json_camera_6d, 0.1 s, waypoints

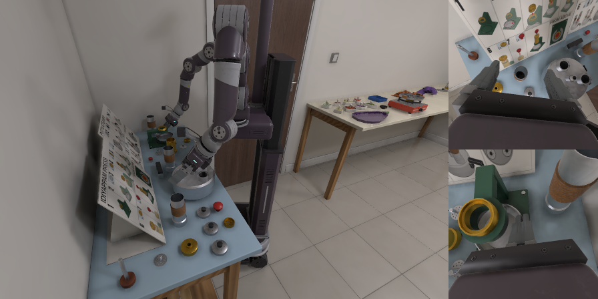R -416 -124 1430, -64 76 9, -46 -48 75, 2. L -148 74 717, -66 58 47, 20 -47 86, 94. Base. Camera 690, 2 -86 -52
{"right": {"position": [-0.416, -0.124, 1.430], "rotation": [-0.610, -0.438, -0.660, -0.462, -0.480, 0.745], "gripper": 0.002}, "left": {"position": [-0.148, 0.074, 0.717], "rotation": [-0.722, -0.665, -0.192, 0.203, -0.469, 0.860], "gripper": 0.094}, "base": [0.000, 0.000, 0.000]}

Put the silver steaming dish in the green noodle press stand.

{"right": {"position": [-0.418, -0.124, 1.429], "rotation": [-0.609, -0.439, -0.660, -0.462, -0.480, 0.746], "gripper": 0.000}, "left": {"position": [-0.148, 0.074, 0.717], "rotation": [-0.721, -0.666, -0.192, 0.203, -0.468, 0.860], "gripper": 0.094}, "base": [0.000, 0.000, 0.000]}
